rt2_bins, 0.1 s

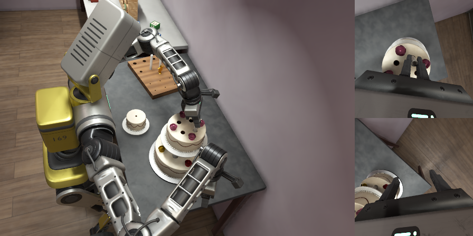R 358 -403 269, 12 -8 -99, -58 -82 -1, 80. L 436 -132 294, 29 -19 -94, -54 -84 0, 14. Base. Camera 23 -689 1062, 33 58 -74, 93 -35 14

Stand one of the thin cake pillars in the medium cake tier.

0 128 128 128 128 128 128 71 128 128 124 128 128 128 236 128 128 128
